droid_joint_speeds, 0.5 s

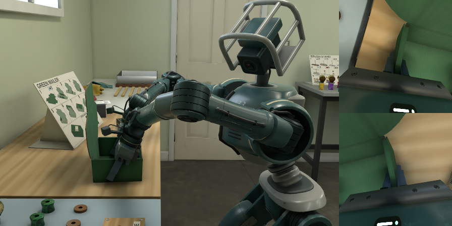R joints 101 43 -104 108 70 -71 70, 528 -167 23, 46 1 -89, 1 -100 0, 9. L joints 114 20 -119 101 80 -62 85, 526 63 22, 46 0 -89, 1 -100 0, 10. Torso joints 271. Base. Camera 462 1113 481, -11 -97 -23, -99 11 2

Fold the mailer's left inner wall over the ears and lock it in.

[0.00, 0.00, 0.00, 0.00, 0.01, 0.00, 0.00, 1.00, 0.03, -0.01, -0.05, 0.01, 0.01, 0.04, 0.02, 1.00, -0.003, 0.000, 0.000, 0.000]
